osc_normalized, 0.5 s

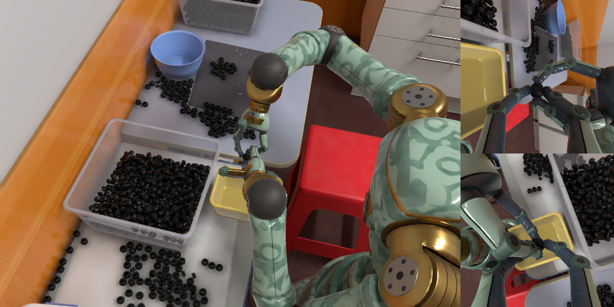R 356 -82 911, 9 47 -88, 96 -28 -5, 11, tips 0 -11 96, 0 11 96. L 354 -78 909, 32 -81 -49, -10 -55 83, 9, tips 0 10 97, 0 -10 98. Camera 290 451 1604, 11 -60 -79, -97 -22 3

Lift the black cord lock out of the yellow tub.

[0.000, 0.000, 0.000, 0.000, 0.000, 0.000, 1.00, 0.000, 0.000, 0.000, 0.000, 0.000, 0.000, 0.000, 0.000, 0.000, 0.000, 0.000, 0.000, 1.00, 0.000, -0.043, -0.026, 0.000, 0.071, -0.046]
